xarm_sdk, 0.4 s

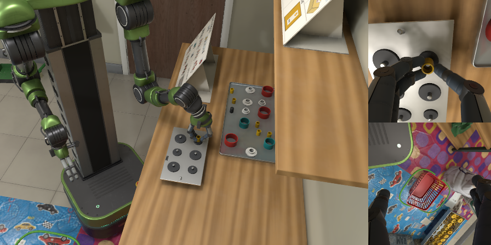R 173 -220 687, 34 0 -94, 94 0 34, 126, tips 0 -75 146, 12 74 147, -12 74 147. L 476 283 887, -3 1 -100, 79 61 -2, 11, tips 0 14 146, 12 -16 147, -12 -12 146. Base. Camera 1244 -374 2012, -56 42 -72, 57 82 3
right.set_servo_cartesian([173.4, -219.9, 686.5, 159.9, 0.1, 90.0])
right.set_gripper_position(850)
right.move_thumb(0.0, -74.9, 145.6)
right.move_index(11.5, 73.7, 146.7)
right.move_middle(-11.5, 73.7, 146.7)
left.set_servo_cartesian([476.0, 282.5, 887.3, -178.9, -1.5, 127.8])
left.set_gripper_position(76)
left.move_thumb(0.0, 14.4, 145.7)
left.move_index(11.5, -16.2, 146.9)
left.move_middle(-11.5, -11.8, 146.0)
base.move(0.0, 0.0, 0.0)

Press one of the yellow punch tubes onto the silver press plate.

right.set_servo_cartesian([173.5, -219.7, 686.6, 159.9, 0.1, 90.0])
right.move_index(11.5, 73.6, 146.8)
right.move_middle(-11.5, 73.6, 146.8)
left.set_servo_cartesian([474.1, 282.9, 904.9, -180.1, -0.1, 127.8])
left.set_gripper_position(110)
left.move_thumb(0.0, 16.9, 145.7)
left.move_index(11.5, -16.5, 146.9)
left.move_middle(-11.5, -15.2, 145.9)
base.move(-0.2, 0.0, 0.0)
